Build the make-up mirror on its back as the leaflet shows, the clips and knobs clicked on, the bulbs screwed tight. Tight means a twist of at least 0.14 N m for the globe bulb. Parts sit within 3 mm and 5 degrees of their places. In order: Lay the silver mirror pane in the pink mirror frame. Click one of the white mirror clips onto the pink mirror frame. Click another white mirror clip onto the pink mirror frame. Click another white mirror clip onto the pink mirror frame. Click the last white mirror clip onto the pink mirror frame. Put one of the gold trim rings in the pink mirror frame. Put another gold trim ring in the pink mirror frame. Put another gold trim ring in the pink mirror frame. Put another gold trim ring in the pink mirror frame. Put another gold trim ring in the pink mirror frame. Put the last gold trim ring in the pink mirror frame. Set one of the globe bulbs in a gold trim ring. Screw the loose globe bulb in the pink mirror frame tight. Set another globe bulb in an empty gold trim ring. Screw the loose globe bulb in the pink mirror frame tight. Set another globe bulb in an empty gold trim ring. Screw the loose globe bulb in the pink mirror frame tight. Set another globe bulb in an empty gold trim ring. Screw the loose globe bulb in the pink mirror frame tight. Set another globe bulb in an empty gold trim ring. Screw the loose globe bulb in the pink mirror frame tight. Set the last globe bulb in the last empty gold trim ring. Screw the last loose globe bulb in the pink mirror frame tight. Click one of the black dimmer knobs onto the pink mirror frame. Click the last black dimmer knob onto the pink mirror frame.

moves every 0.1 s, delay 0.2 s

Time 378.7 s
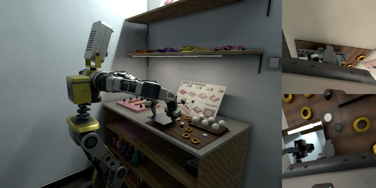C513 R556612517517592534559518422000e513539438 L525613555527596499575480563000e456540599

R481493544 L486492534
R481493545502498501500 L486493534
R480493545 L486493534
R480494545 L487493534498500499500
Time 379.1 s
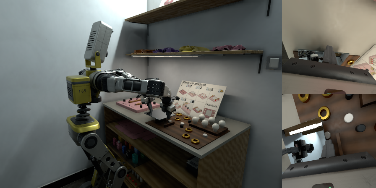C513 R549610533517592534560518422000e520538448 L519610571527596499574480564000e449537614

R480494545e513498535 L487494535
R481494545e512496537 L487494535
R480494545e509497539 L487493534
R480494545 L486493534
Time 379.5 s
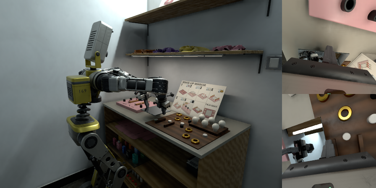C513 R542608550516592534560518422000e525538462 L512608588527596499574480564000e438535626

R481494545 L486494534
R481494545502498500500 L487494534
R481494544 L487494535499500499500
R480494544 L487494535
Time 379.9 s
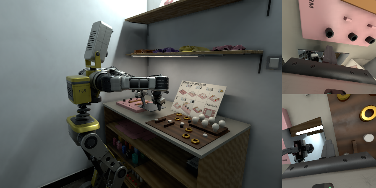C513 R536606567516592534560518422000e528537478 L505606605527596499574480564000e427534635

R480494545e496498543 L487494535
R480494545 L487495535
R480495544 L487495535
R480496544 L487496535
